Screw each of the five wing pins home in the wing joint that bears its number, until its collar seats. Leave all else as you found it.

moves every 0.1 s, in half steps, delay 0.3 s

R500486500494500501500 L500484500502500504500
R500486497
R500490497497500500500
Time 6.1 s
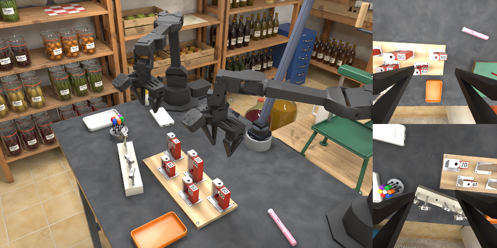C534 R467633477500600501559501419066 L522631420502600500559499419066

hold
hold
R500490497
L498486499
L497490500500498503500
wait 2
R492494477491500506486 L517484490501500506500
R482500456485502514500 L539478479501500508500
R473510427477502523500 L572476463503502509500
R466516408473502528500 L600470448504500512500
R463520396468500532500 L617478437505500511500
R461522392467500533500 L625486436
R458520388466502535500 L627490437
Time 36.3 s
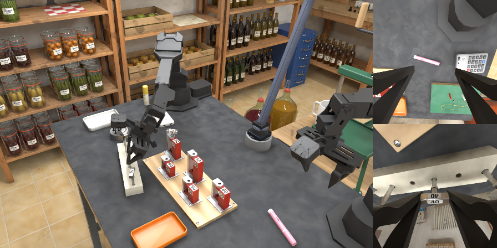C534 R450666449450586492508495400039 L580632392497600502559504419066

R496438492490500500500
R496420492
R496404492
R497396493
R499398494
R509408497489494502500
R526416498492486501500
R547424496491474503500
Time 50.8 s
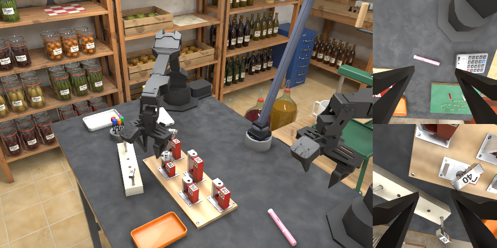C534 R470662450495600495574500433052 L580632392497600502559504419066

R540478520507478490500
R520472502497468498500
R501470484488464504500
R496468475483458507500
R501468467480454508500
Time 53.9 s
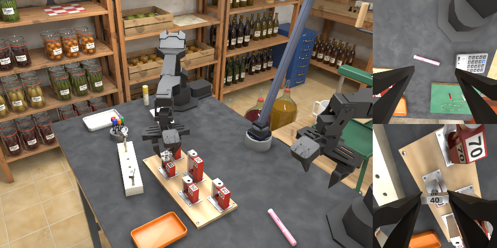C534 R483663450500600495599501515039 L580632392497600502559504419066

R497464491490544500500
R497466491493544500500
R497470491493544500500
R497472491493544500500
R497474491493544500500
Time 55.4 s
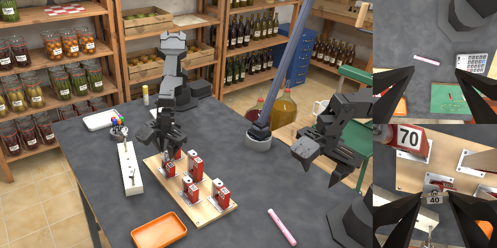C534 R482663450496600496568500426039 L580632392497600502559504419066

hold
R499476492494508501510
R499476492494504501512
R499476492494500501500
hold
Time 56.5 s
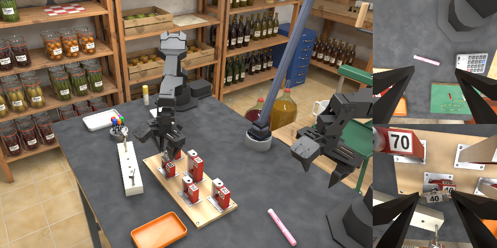C534 R482663449495600496559500420052 L580632392497600502559504419066

R432420531476512520500
R410436542473516525500 L497494500
R394444548471516528500
R389448552471518531500
R389448554470518533500
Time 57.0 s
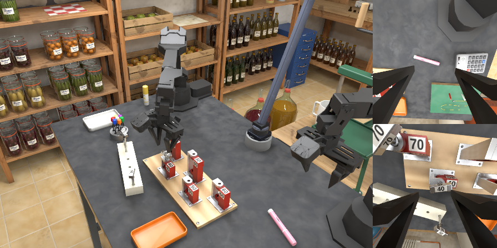C534 R479655452491599493558500419052 L580632392497600502559504419066

R392450554470516533500
R396450552471514531500
R402452549472514529500
R422460538478510524500
R447470524483506517500
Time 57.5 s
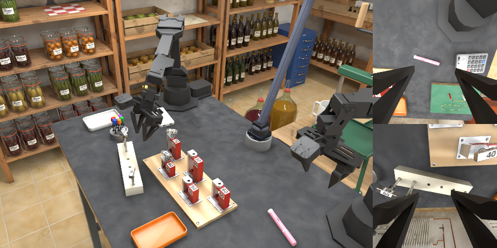C534 R458651462470593481548498412052 L580632392497600502559504419066

R472476512
hold
hold
hold
hold
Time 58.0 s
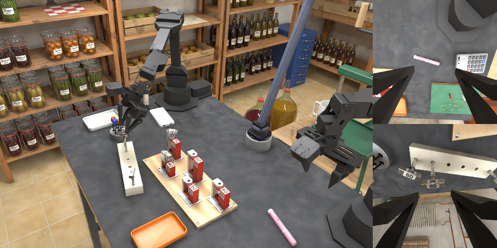C534 R444648470456586474543495410052 L580632392497600502559504419066

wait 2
R496492499496498502500
R496510499497496500500
R496522499
R497526498
R497526498
R497520498
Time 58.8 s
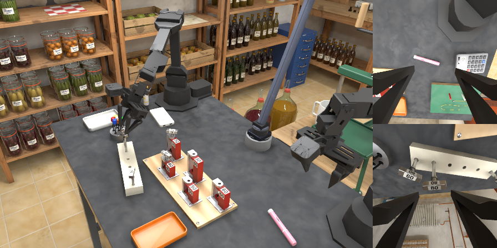C534 R444649470456586474543495410052 L580632392497600502559504419066

hold
R497502498
hold
hold
R497494498499500502480
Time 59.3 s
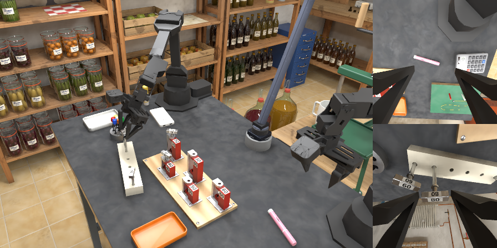C534 R444655470456586473544495411052 L580632392497600502559504419066

hold
hold
hold
hold
hold
hold
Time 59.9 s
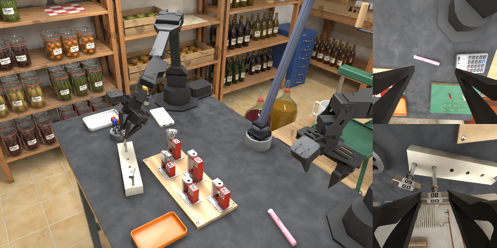C534 R444656470456586473545495411040 L580632392497600502559504419066

R497492498497500500490
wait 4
R496470495494500501500
R497448493492500501500
R497430493
R497414493
R499408494
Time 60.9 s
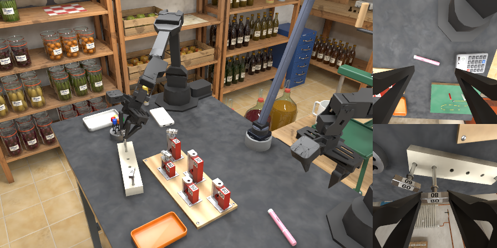C534 R444656470456586473545495411039 L580632392497600502559504419066

R501408496
R514402490491494503500
R533396481491486503500
R562388470491474503500
R585386462489466502500
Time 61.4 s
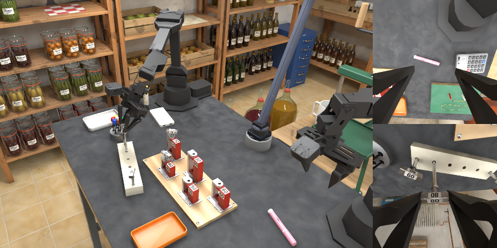C534 R444648470457586474545495411039 L580632392497600502559504419066

R595400459489462502500
R593418457490460500500
R591444456492460501500
R591464454494458501500
R594474449494458501500
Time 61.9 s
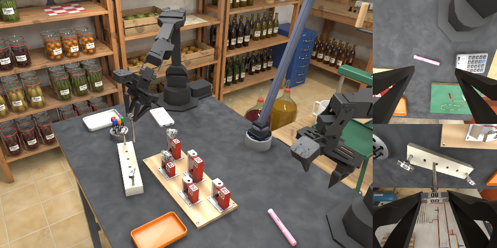C534 R455634465461586467559495419039 L580632392497600502559504419066

R598478447494456501500
R600476448493458500500
R599472449493458500500
R596470453494458498500
R594468456496458499500
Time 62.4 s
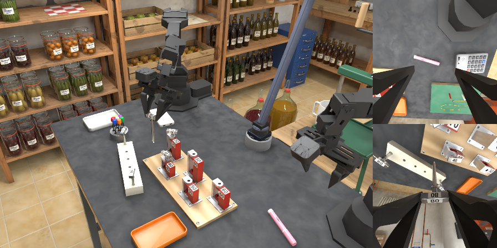C534 R473631457472586457580496440039 L580632392497600502559504419066

R594464456496458499500
R596460457496460499500
R591460461496462499500
R579462467496466499500
R557474474494476498500
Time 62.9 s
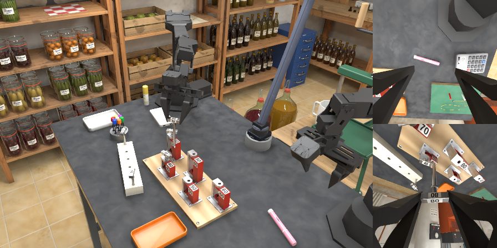C534 R491629449485586451594496466039 L580632392497600502559504419066

R534484480
R517488485
hold
hold
hold
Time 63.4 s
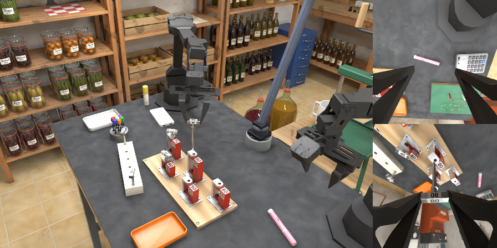C534 R505626444496586449599497486039 L580632392497600502559504419066

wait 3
R503482495
R503488500
R503494500
R502500501
R502496501
R502496501
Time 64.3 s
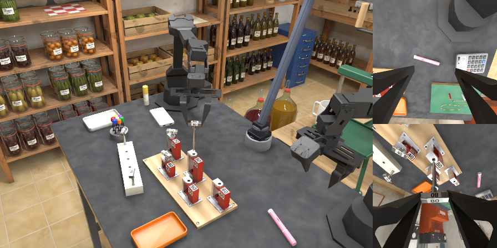C534 R506628443496586449599496486039 L580632392497600502559504419066

R500494500
R500492500
hold
hold
R503478500
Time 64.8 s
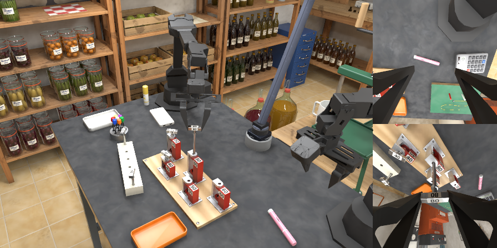C534 R506632443496586449599496486039 L580632392497600502559504419066

hold
R503480500
R501498498496502499500
R500518497
R500536497
R500550497
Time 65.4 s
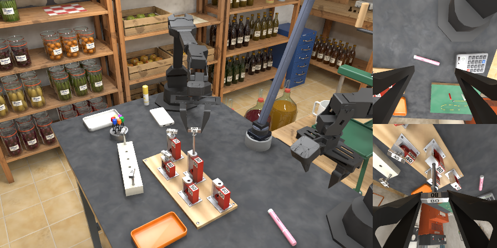C534 R506634443496586449599496486039 L580632392497600502559504419066

R501554496
R501552496
R499544494
R499534494
R499524494
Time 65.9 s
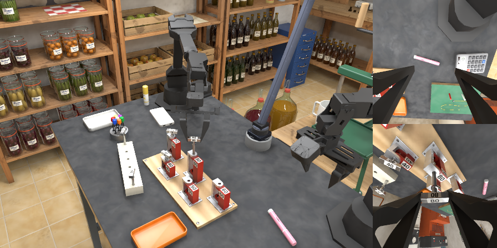C534 R506642443496586449599496485039 L580632392497600502559504419066

R501516496
R501506496
hold
R499502494498500499500
hold
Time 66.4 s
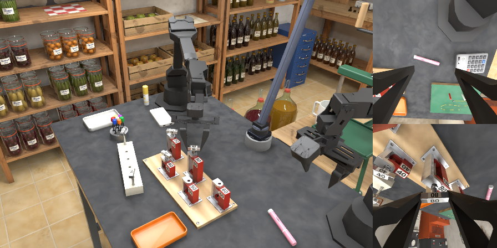C534 R506651443496586449599496486039 L580632392497600502559504419066

hold
R500492493511500498513
R499484492525502496500
R499478494537502496500
R497474498539502496500
R497480500542502495500
R498484499542500495500
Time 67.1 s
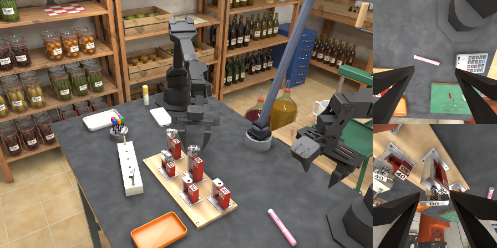C534 R506652443497589454599497486052 L580632392497600502559504419066

R498484499545500495500
R498484503542500495500
R497480522539502496500
R495476538532502496500
R485476546527500497500
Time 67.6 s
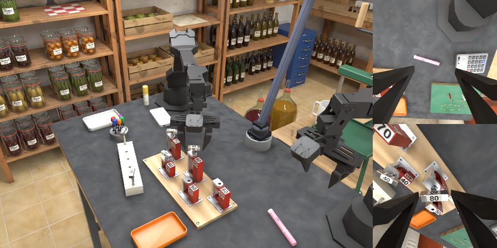C534 R506651443498598480599499485052 L580632392497600502559504419066

R475480536519500497500
R472480502500500500500
R471476465480502501500
R463474438466500503500
R451474427461500504500
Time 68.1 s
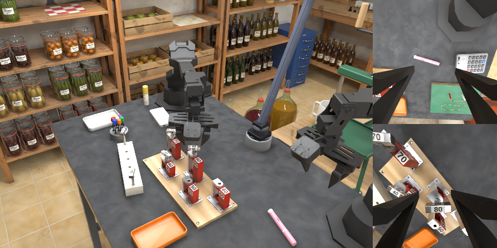C534 R504651450500600509599501485052 L580632392497600502559504419066

R444480434463502504500
R435484443469506503500
R432484458476508503500
R430484471483508503500
R453486480487508501500
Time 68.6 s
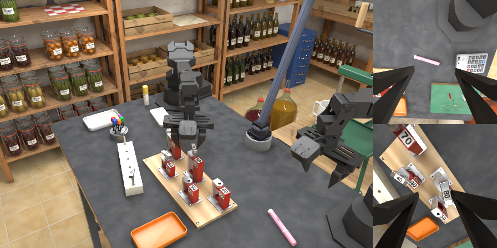C534 R501650442500600495599500487053 L580632392497600502559504419066

R488484489
R517482517506500499500
R532480544519498497500
R545482568531498497500
R555484572534500497500
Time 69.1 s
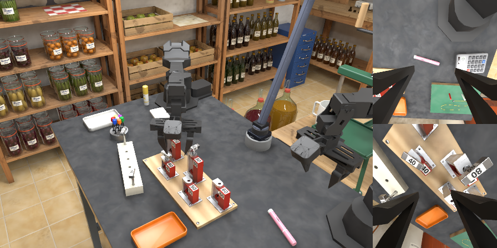C534 R491650436498599485599499483052 L580632392497600502559504419066

R572486567531494495500
R583486555523490494500
R591486541516488494500
R589486530509488494500
R562486523506490495500
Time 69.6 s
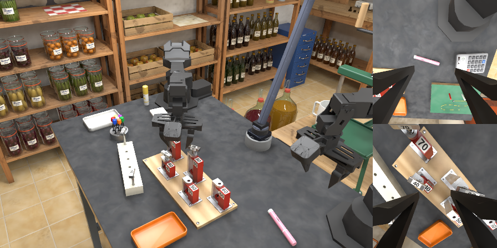C534 R492651446498600503598502479051 L580632392497600502559504419066

R527486514
R495478482487496501500
R472474449469500503500
R455470425456502504500
R442470418453500504500
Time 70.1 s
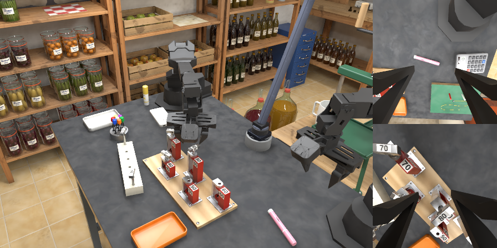C534 R504651453501599514599501485052 L580632392497600502559504419066

R425470426458508505500
R413472439465510505500
R403472454475514504500
R405474468482512505500
R437474478486510502500
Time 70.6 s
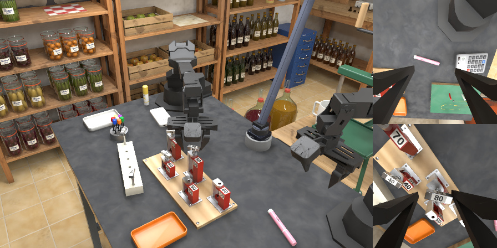C534 R504652444501600498599499489053 L580632392497600502559504419066

R477474484
R511472512501502498500
R532472542517498497500
R548476565529498496500
R559480573532498496500
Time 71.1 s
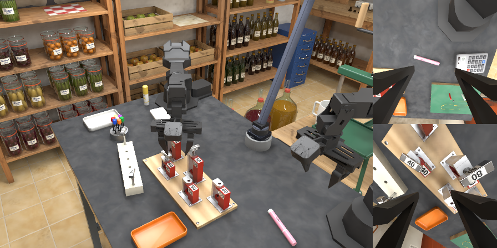C534 R491651437498599486599499483052 L580632392497600502559504419066

R576482565528492495500
R586482555523490494500
R592482542516488494500
R586482531
R554482521506490495500
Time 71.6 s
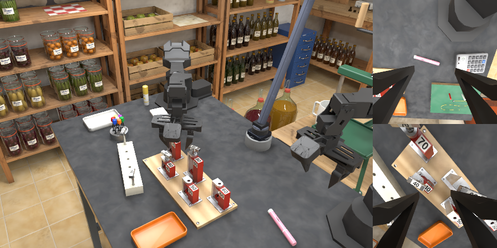C534 R493652447499600505598502479051 L580632392497600502559504419066

R522482513502492497500
R495476482486496500500
R476472447467500502500
R458468424456502504500
R444466420453500504500
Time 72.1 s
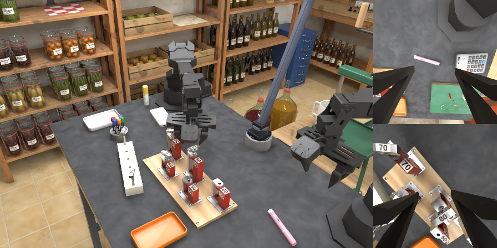C534 R504652452501599514599502484052 L580632392497600502559504419066

R426466424458506505500
R414470438465510505500
R410470454473512503500
R425472467
R453474477484506501500
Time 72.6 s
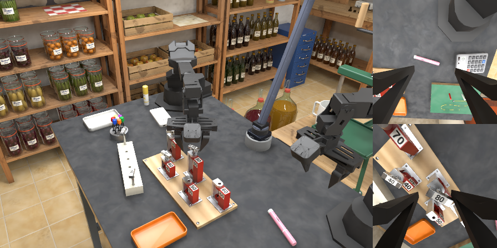C534 R503652443500600496599499489053 L580632392497600502559504419066

R485474487489504502500
R514474512501502498500
R531472543518500498500
R545476568529498496500
R558480574532498496500
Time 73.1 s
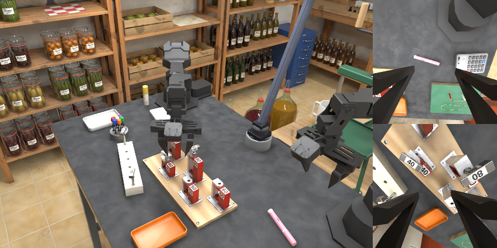C534 R491652437498599486599499484052 L580632392497600502559504419066

R575482567529492493500
R585482559523490494500
R591480544516488494500
R583480531508490496500
R554478523505490496500
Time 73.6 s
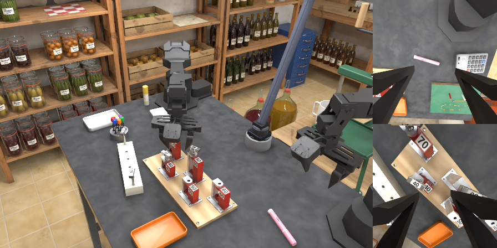C534 R492652445498600502598502479051 L580632392497600502559504419066

R529478518505492496500
R505476513
hold
hold
hold
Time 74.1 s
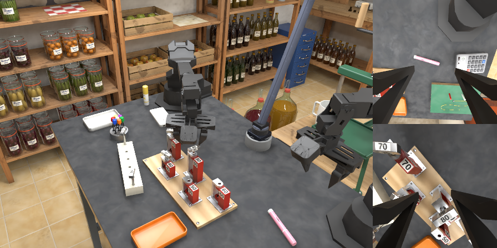C534 R504653453500599515599502484052 L580632392497600502559504419066

hold
hold
R495472472480500501500
R488468443464500502500
R468466419452500503500
R448462413449500503500
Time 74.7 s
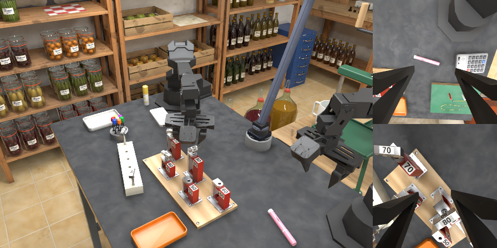C534 R502652454501599517599502484052 L580632392497600502559504419066

R429464424455506505500
R423466439463508504500
R428466457473508503500
R431466469479508502500
R453466480
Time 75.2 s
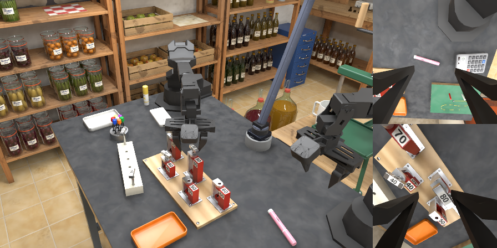C534 R501653442500600496599500488053 L580632392497600502559504419066

R483466486
R512466514501502498500
R530464541515500496500
R544470562527498497500
R562472572532496496500
